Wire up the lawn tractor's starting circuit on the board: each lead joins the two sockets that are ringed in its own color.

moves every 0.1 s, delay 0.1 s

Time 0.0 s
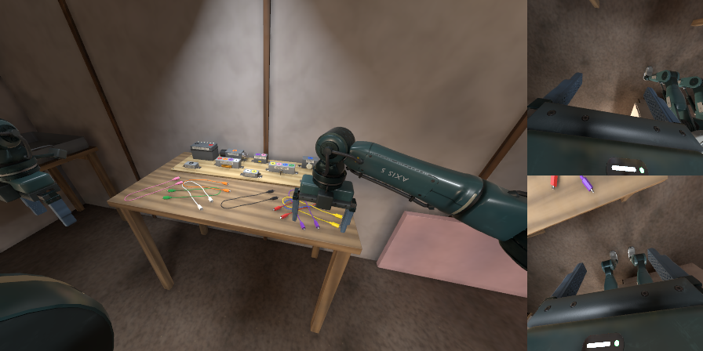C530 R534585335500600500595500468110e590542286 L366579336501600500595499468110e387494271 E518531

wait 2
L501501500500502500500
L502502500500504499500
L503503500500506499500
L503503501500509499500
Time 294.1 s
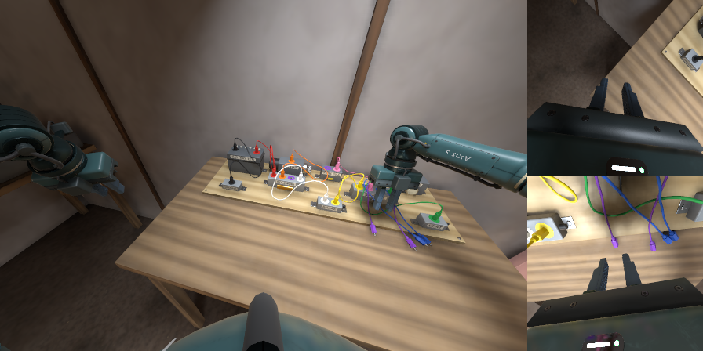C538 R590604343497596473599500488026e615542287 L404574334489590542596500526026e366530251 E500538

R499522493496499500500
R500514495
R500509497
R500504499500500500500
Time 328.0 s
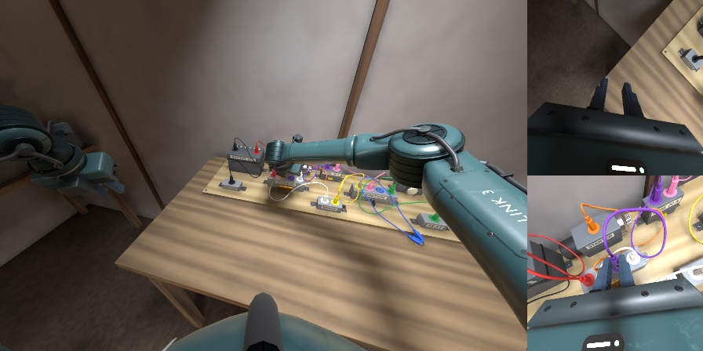C538 R527601391534571561587501450013e563535314 L404574334489590542596500526026e366530251 E500538

hold
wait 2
R500502500499500500500
R500504500498500500500
R499506500497500500500
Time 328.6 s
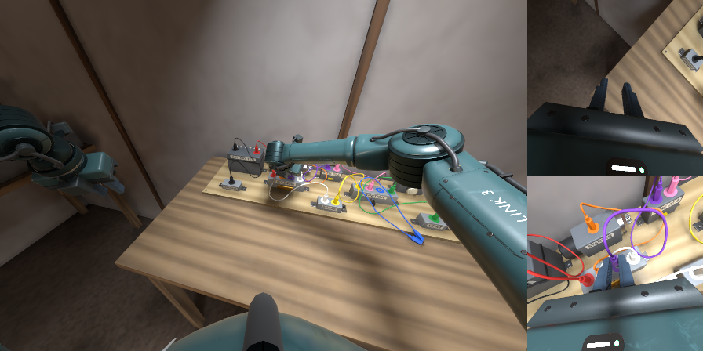C538 R527602392534571561587500450013e563536314 L404574334489590542596499526026e366530251 E500538

R499506500
R500505500
R500504500
R500505500
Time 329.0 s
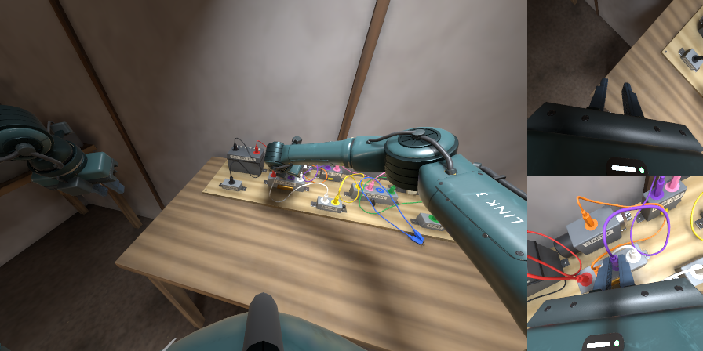C538 R527604391535573559587499450013e562537314 L404574334489590542596499526026e366530251 E500538

R500506500
R500506500
R500508499
R500510499
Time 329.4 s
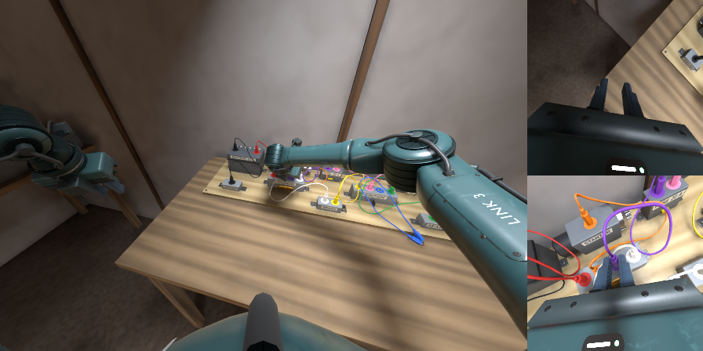C538 R527605392535572560587499450013e562538314 L404574335489590542596499526026e366531251 E500538

R500512499
R500513499 L500501501
R501515499
R501517499
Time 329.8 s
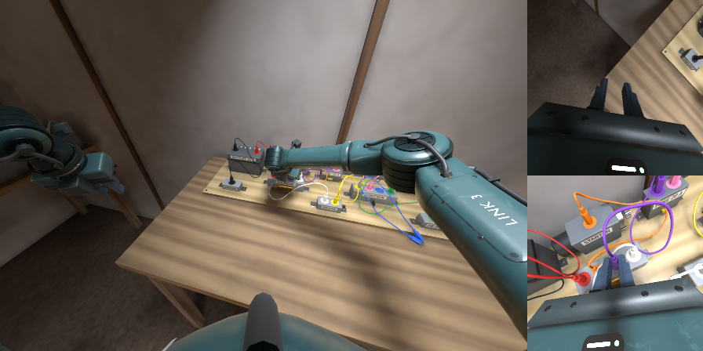C537 R527606392535572560587499450013e561539315 L404574335489590542596499526026e366531252 E500538

R501519499
R501520499
R501519498
R501522498
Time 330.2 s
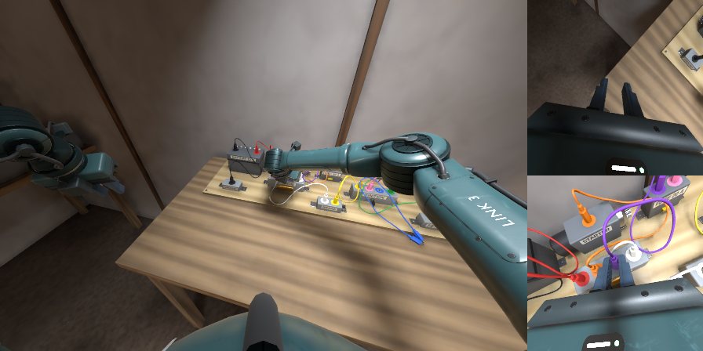C537 R527607392535571561587500450013e561540315 L404574335489590542596499526026e366531252 E500538

R501524498
R500502502499500500500
hold
hold
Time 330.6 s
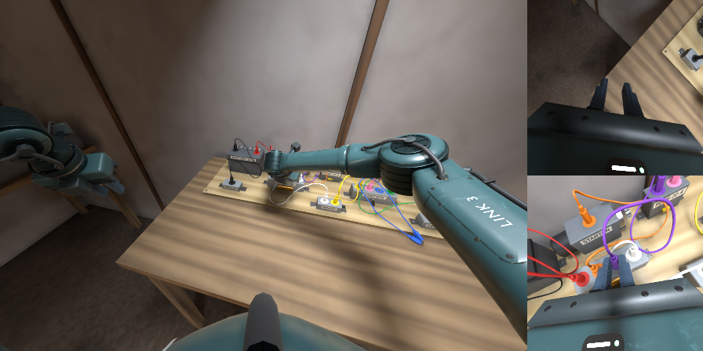C537 R527607392536570562587500450013e561539315 L404574335489590542596499526026e366531252 E500538

hold
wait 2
R500500502
R500498502
hold
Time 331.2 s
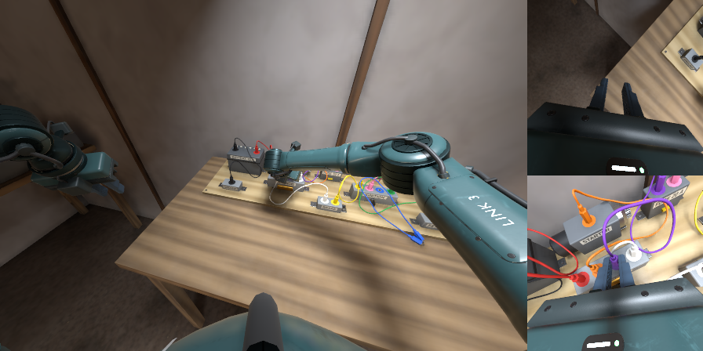C538 R527607391536571561587499450013e561539314 L404573334489590542596499526026e366531251 E500538

hold
hold
R500500500500500500500
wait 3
R500500500500500500510
R500500500500500500508
hold
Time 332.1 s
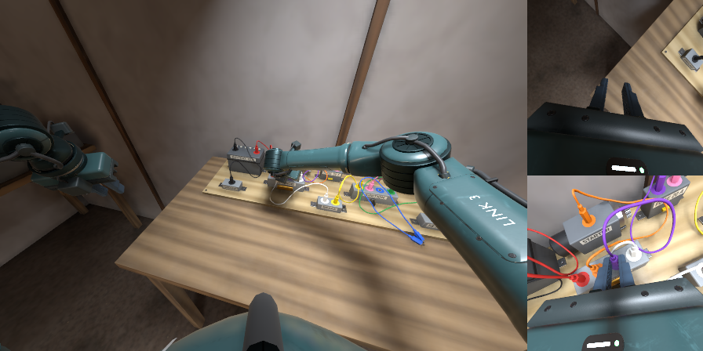C538 R527607391536571561587499450013e561539314 L404574334489590542596499526026e366531251 E500538

hold
R498496498 L504500501499499500500
R494486492500499500500 L514499502497498499500
R494475484499498501500 L527498503496497499500
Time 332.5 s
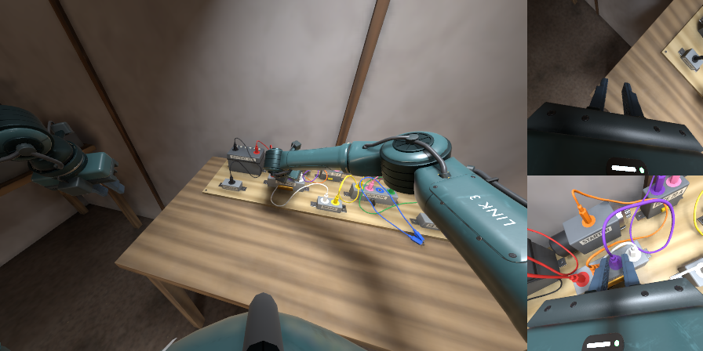C538 R527607391536571561587499450023e561539314 L404574335489590541596500527026e366530252 E500538

R499468475497498502500 L537497504494495498500
R509469470496497503505 L544497505493494497500
R525477470495496503500 L546496505492494497500e524473540
R538484472495496502500 L546496505492494497500e527474538
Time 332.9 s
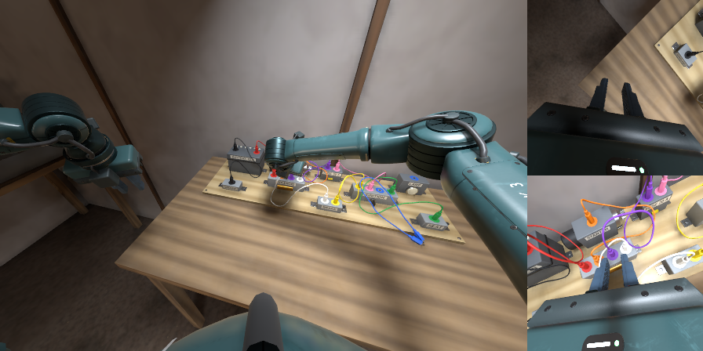C538 R525596383532573560588500453021e570529312 L416573336489593534595500532026e372521265 E500538

R544488472495496502500 L546496505493494497500e530477536
R544489472495496502500 L546496505493494497500
R544489472494497502500 L545496505493494496500
R544489472494497502500 L543496505493495496500
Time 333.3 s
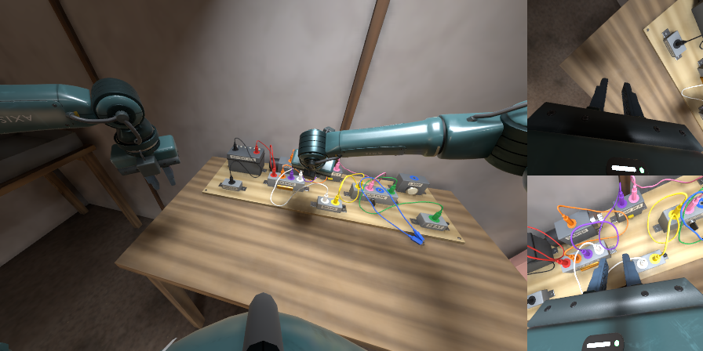C538 R543588370525578557591500459026e592522304 L438571338490597521591500542026e384511281 E500538

R544489472494496502500 L536497505494496497500
R544489472495496502500 L526498503496497498500
R543488473495496502500 L513499501
R543488472495497502500 L503500500500499499500
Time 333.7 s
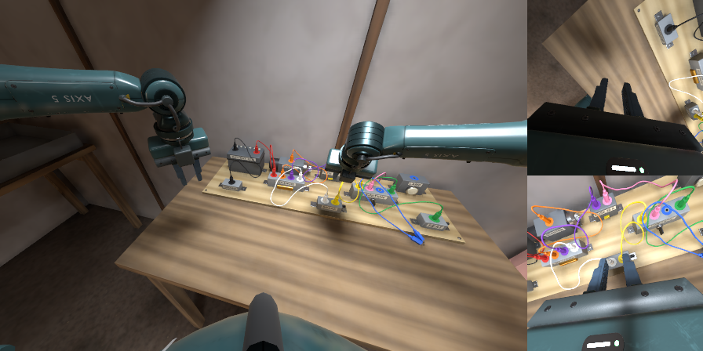C538 R561583358519583552593500464026e611521288 L453569340493599512588500547026e396509291 E500538

R543488472494497502500
R543489473494496502500
R543489473495496501500
R540489474495496501500
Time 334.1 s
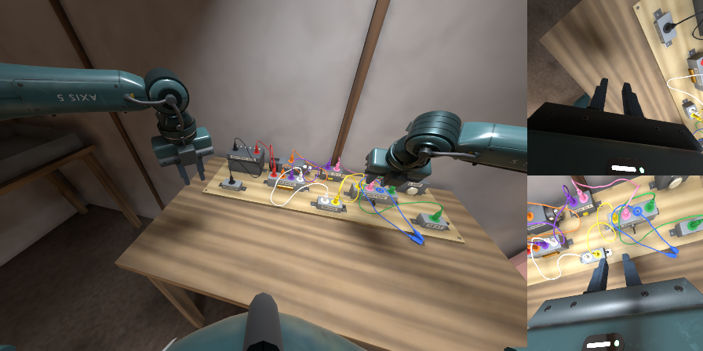C538 R580578346514588546595501470026e626525268 L454569340494599512588500548026e396509292 E500538

R533490478496497501500
R524494485497498501500
R512498493
hold
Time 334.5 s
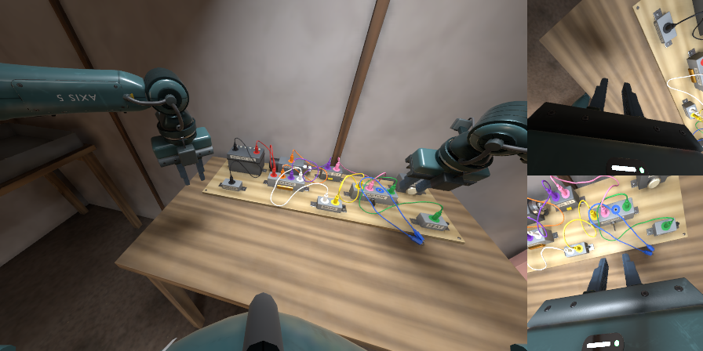C538 R594574337510590542597501474026e632532253 L454569340494599512588500548026e396509292 E500538

hold
hold
R500500500
B500499499
B501496494
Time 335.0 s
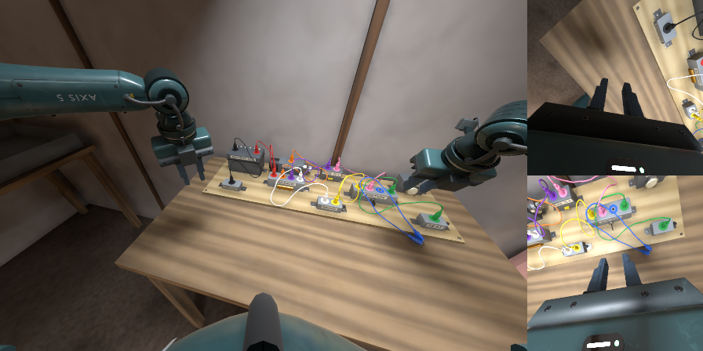C538 R595574336510590542597501474026e632532252 L454569340494599512588500548026e396509292 E500538

B503491487
B506485478
B507479470
B508474463
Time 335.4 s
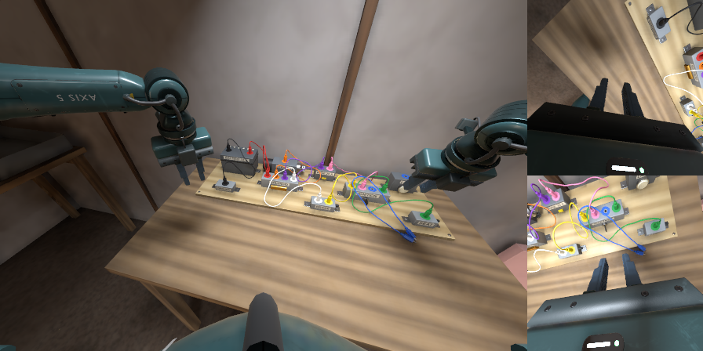C538 R595573336511590542597500474026e632532252 L454569340494599512588499548026e396509292 E500538

B509471458
B511468454
B511465450
B511463447
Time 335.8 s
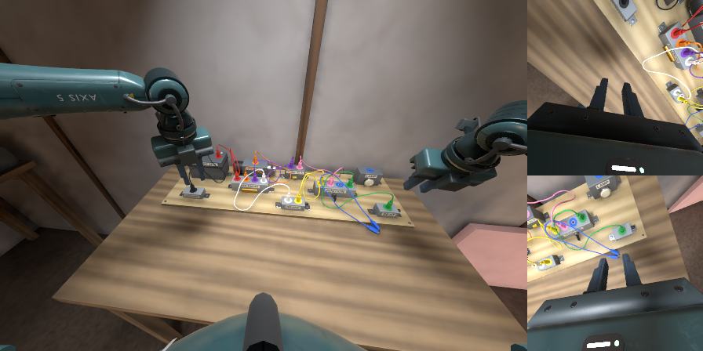C538 R595573336511590542597501474026e632532252 L454569340494599512588500548026e396509292 E500538

B511462446
B512462446
B511464448
B511466451
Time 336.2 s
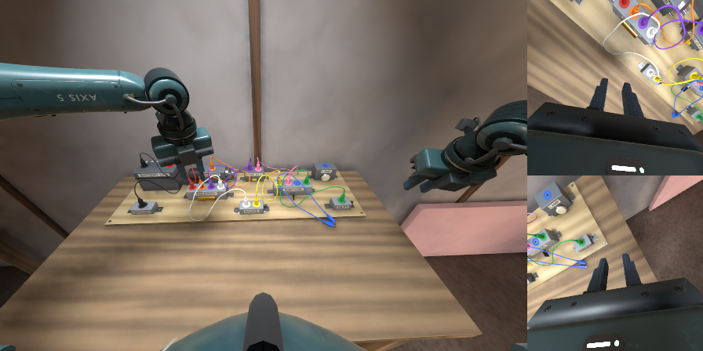C538 R595574336510590542597501474026e632532252 L454569340494599512588500548026e396509292 E500538

B510469455
B509472460
B507476465
B506481472
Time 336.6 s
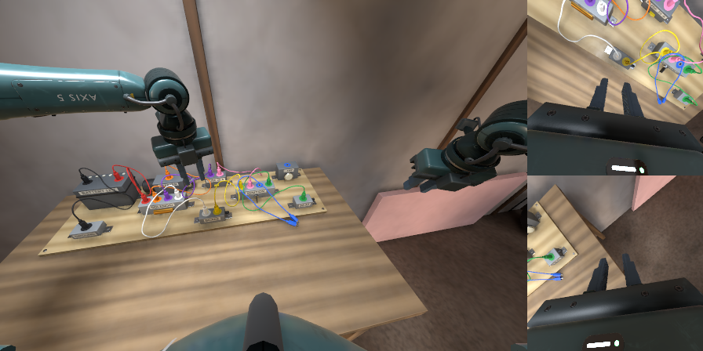C538 R595574336510590542597501474026e634532250 L454569340494599512588500548026e398509294 E500538

B505486480
B503492489
hold
hold
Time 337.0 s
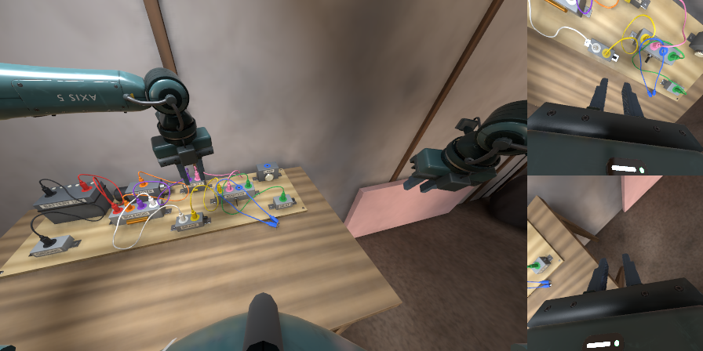C538 R595574336510590542597501474026e632532252 L454569340494599512588500548026e396509292 E500538

hold
hold
hold
hold
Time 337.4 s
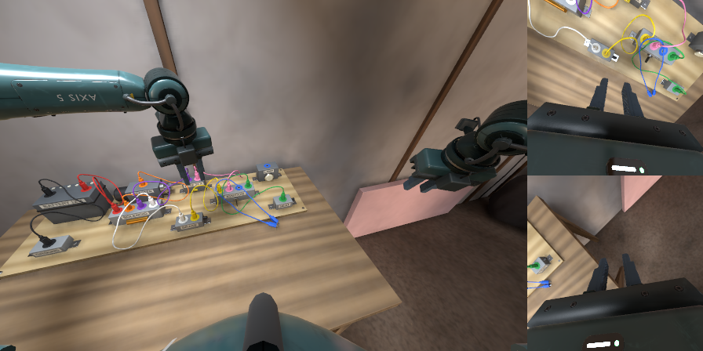C538 R595573336510590542597501474026e632532252 L454569340494599512588500548026e396509292 E500538

hold
L510507502498497499500
L522514504495494497500
L533521507493491496500
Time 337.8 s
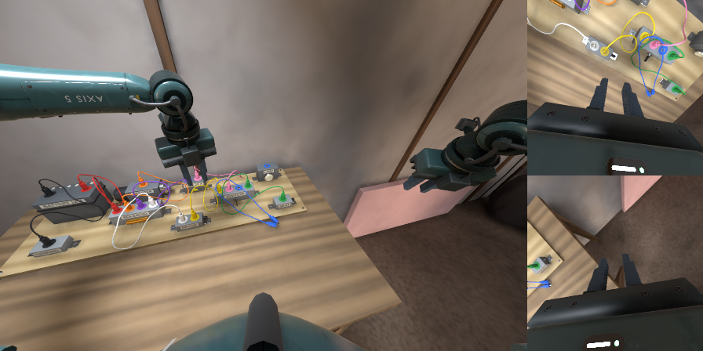C538 R595573336511590542597501474026e632532252 L457571341495599510586500551026e397509293 E500538

L538525509492490495500
L541527509492489494500
L542526509492488493500
L543526509493488493500e532518519
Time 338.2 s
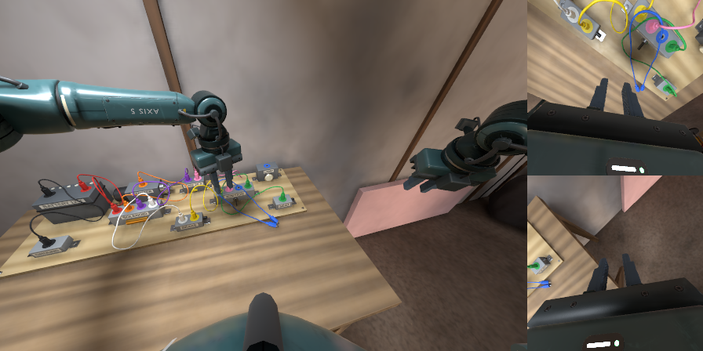C538 R595573336511590542597501474026e632532252 L471580344500600499579500561026e409515303 E500538

L543526509493489493500e532518516
L542526509493489492500
L542527509494489492500
L540529508494488492500
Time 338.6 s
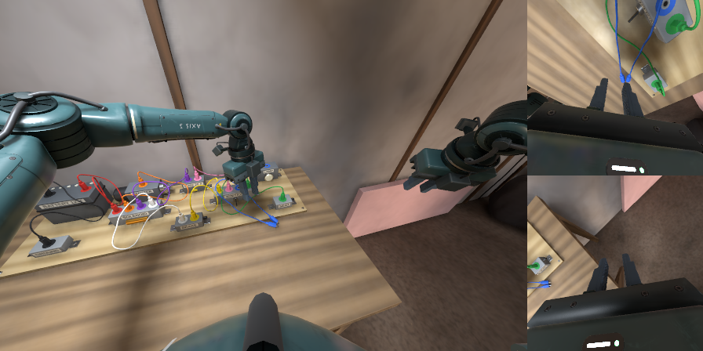C538 R595574336511590542597501474026e632532252 L492593348514598487566501575026e423523310 E500538

L536530506494489491500
L526530502496491492500
L515527499497493494500
L507521497498495497500
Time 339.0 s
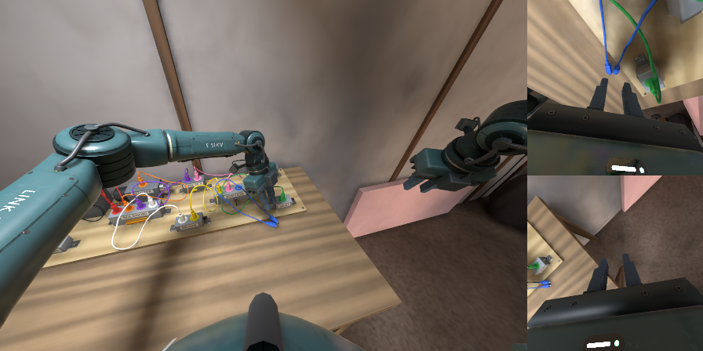C538 R595573336510590542597501474026e632532252 L505605350527595483554500584026e433535314 E500538

L504515498
L502509499
L501505499
hold
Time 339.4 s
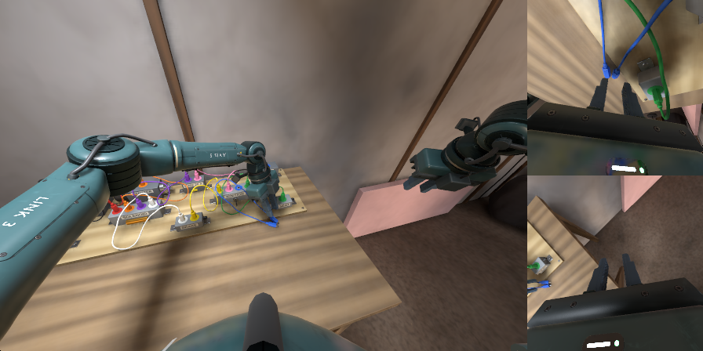C538 R595573336510590542597501474026e632532252 L507611349529594482551500586026e434540314 E500538

hold
hold
L500500500500500499500
hold
hold
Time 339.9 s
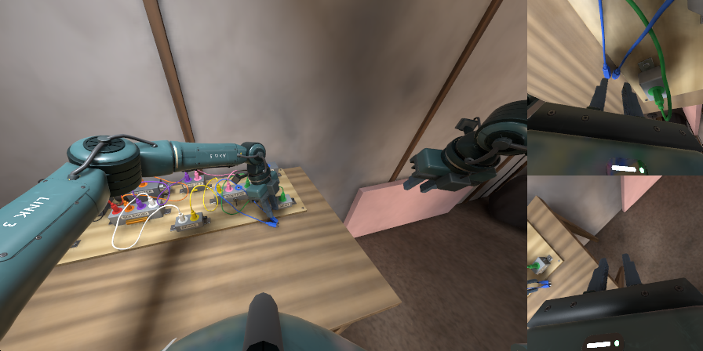C538 R595573336510590542597501474026e632532252 L507611349529594482551500586026e434540314 E500538

hold
L501503500500500500492
L502507500
L503510500
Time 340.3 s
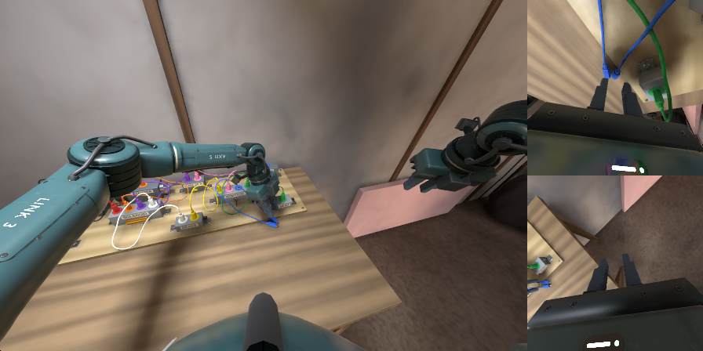C538 R595573336510590542597501474026e632532252 L507612349530594482551500586026e434541314 E500538

L503511500501501501500
L501512500
L500512500500500500500
L500509500
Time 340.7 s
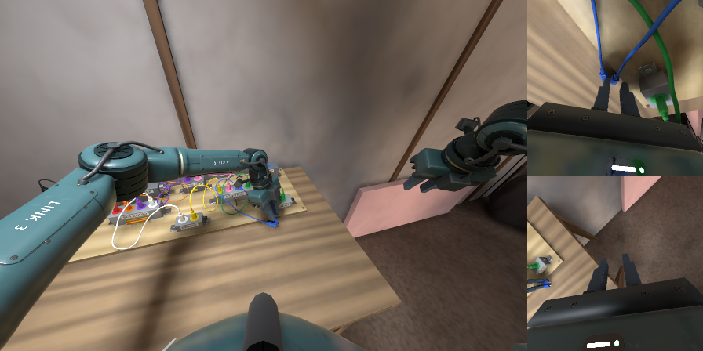C538 R595573336510590542597501474026e632532252 L508617349529594483552500585018e436543314 E500538

L500506500
hold
L500502500
L500501500500500500482
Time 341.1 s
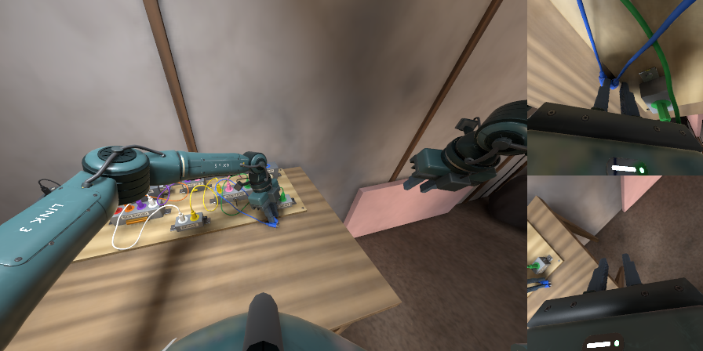C538 R595573336510590542597501474026e632532252 L508619349529594483552500586018e436545314 E500538

hold
hold
hold
hold
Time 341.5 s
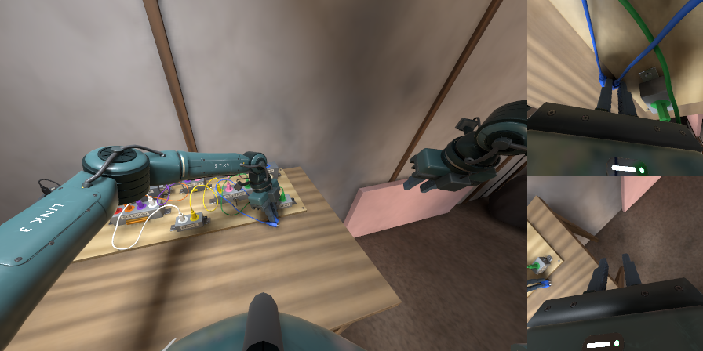C538 R595573336510590542597501474026e632532252 L508619349529594483552500586012e436545314 E500538

hold
L498491501500501501500
L495482503502503503500
L493476505504507506500e503478501
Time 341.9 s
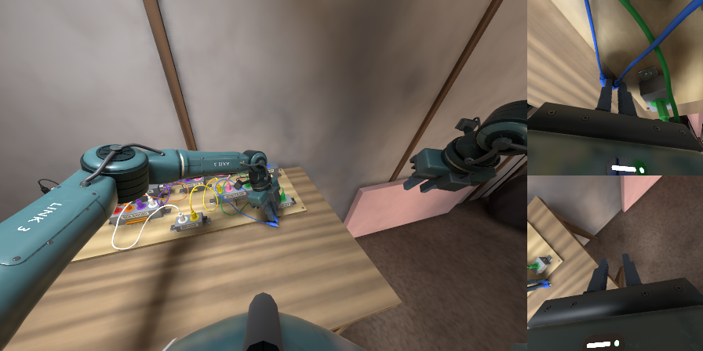C538 R595574336510590542597501474026e632532252 L507617349528594483553500585012e436544314 E500538

L492477505506511509500
L491478507508512510500
L488480508509513510500
L486481511509513510500
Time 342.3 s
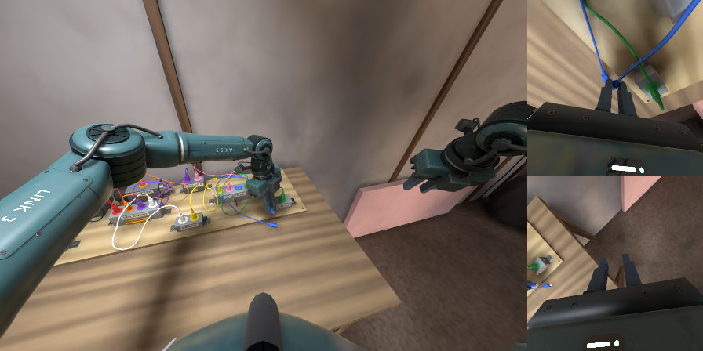C538 R595574336510590542597501474026e632532252 L503608352514598489565499576012e438535314 E500538

L485483512509513510500
L484485514509513509500
L483486515510513509500
L482487516511512508500
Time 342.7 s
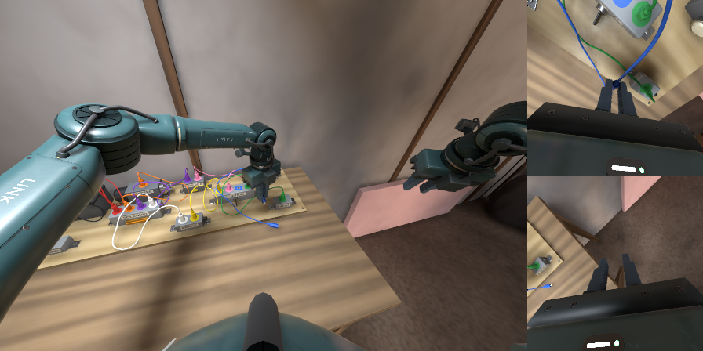C538 R595574336510590542597501474026e632532252 L498601356501600500577500564012e439528313 E500538

L482487516511512507500
L483487516511513507500
L483487516512513506500
L483487516512513506500
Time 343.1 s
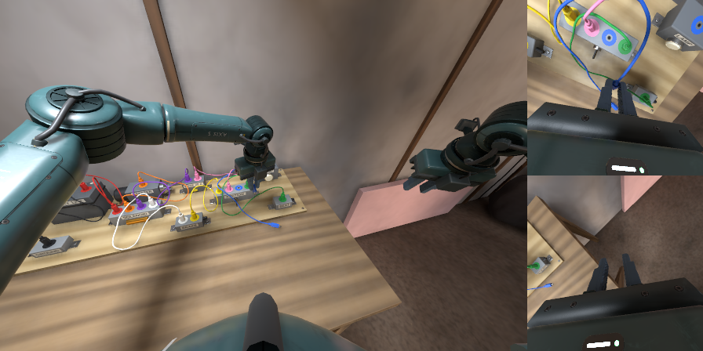C538 R595574336510590542597501474026e632532252 L489595364490598519589500546012e437522312 E500538

L484487515512512505500
L484487516512512504500
L484488516513513504500
L483494516513513503500e485490494
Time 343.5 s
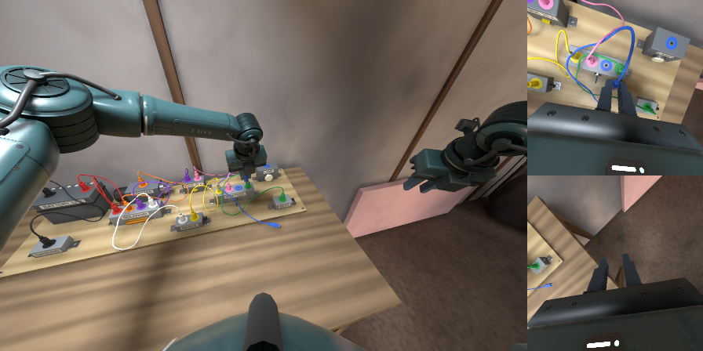C538 R595574336510590542597501474026e632532252 L483590370489593536595499531012e431517310 E500538

L484501514513513503500e483494494
L487510510512513502500
L492517506512512501500e482511499
L496518503511510501500e484517501
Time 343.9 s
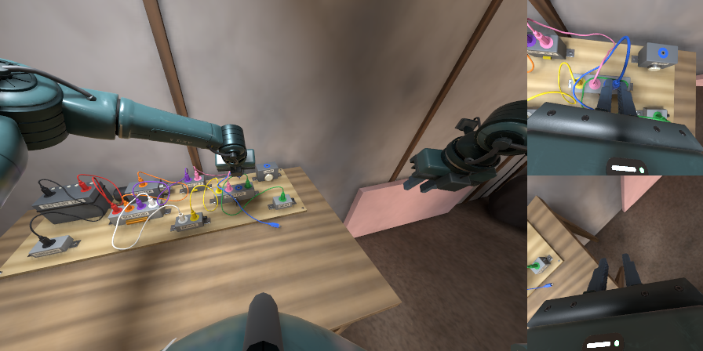C538 R595573336510590542597501474026e632532252 L476591376495582557600500510012e423514308 E500538

L498515501509508500500e485516500
L498512500505505500500
L498511500502503500500
L499508500
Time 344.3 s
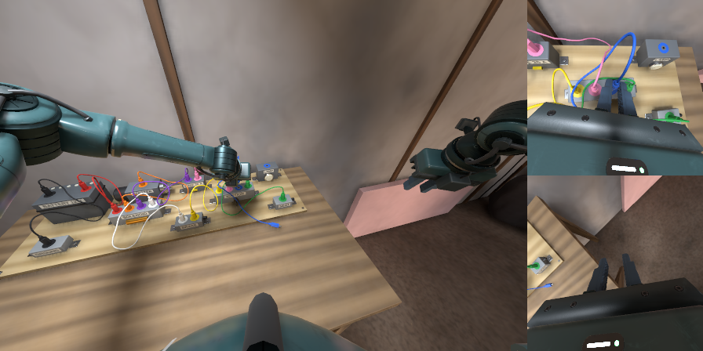C538 R595573336510590542597501474026e632532252 L475597377501575566600499499012e418520308 E500538

L498505500
L499502500
hold
hold
hold
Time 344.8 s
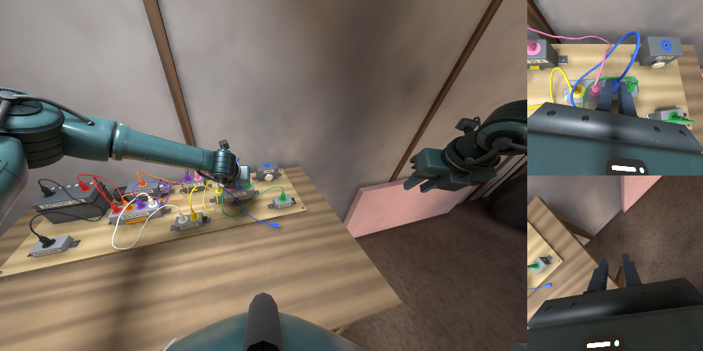C538 R595573336510590542597501474026e632532252 L475599377501575566600499499012e417522308 E500538

hold
L500501500
L500503501499500501500
L501505501498500501500
L501505500
L500504500
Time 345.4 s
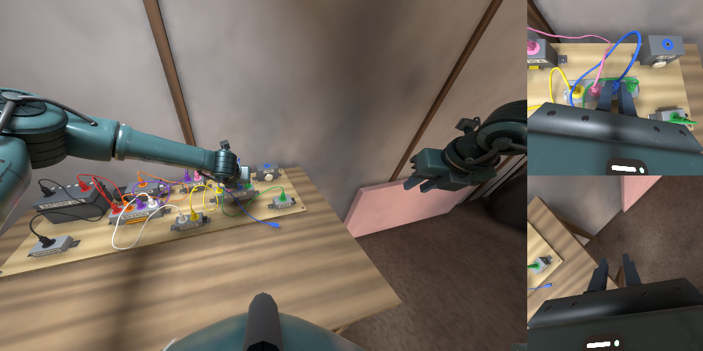C538 R595573336510590542597501474026e632532252 L475600377501576565600500499012e418522309 E500538

L500504500
L500505500
L500505500
L500506500
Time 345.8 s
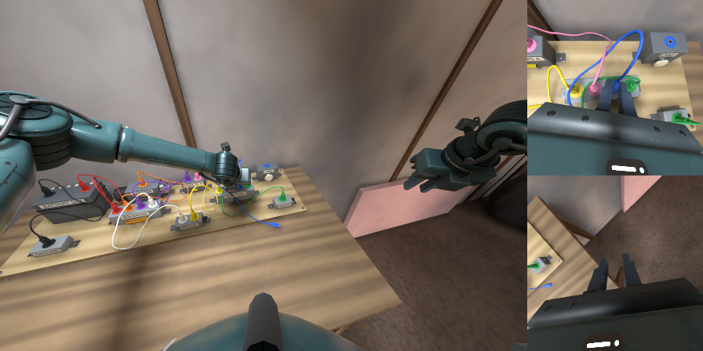C538 R595573336510590542597501474026e632532252 L475602377501576564600500499012e419523309 E500538

L500507500
L500508499
L500509499
L500511499
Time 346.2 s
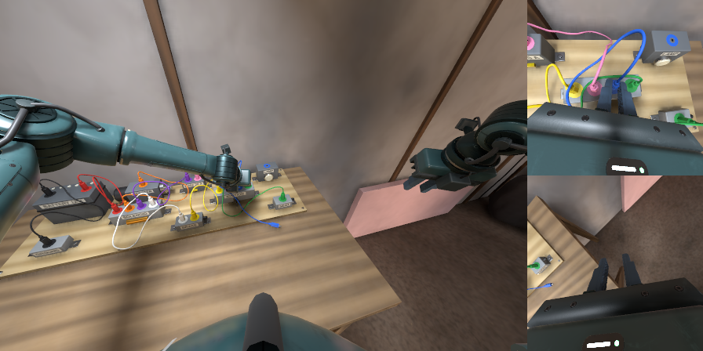C538 R595573336510590542597501474026e632532252 L475603377501576565600500499012e419524310 E500538

L500512499
L500512499
L500514498
L500516498
